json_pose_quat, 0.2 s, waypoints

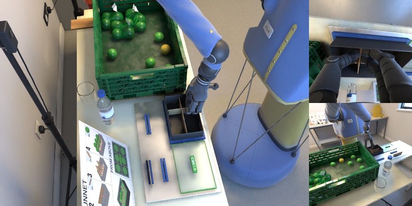R 505 8 52, 27 -1 -96, 17 99 4, 0, tips 0 -11 176, 15 8 177, -15 7 178. Camera 881 712 1250, -17 -54 -83, -94 34 -3
{"arm": {"position": [0.505, 0.008, 0.052], "rotation": [0.139, 0.086, 0.987, 0.007], "gripper": 0.000, "thumb": [0.000, -0.011, 0.176], "index": [0.015, 0.008, 0.177], "middle": [-0.015, 0.007, 0.178]}}

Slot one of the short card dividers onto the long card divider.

{"arm": {"position": [0.505, 0.007, 0.048], "rotation": [0.139, 0.086, 0.986, 0.007], "thumb": [0.000, 0.016, 0.161], "index": [0.015, -0.011, 0.167], "middle": [-0.015, -0.015, 0.166]}}
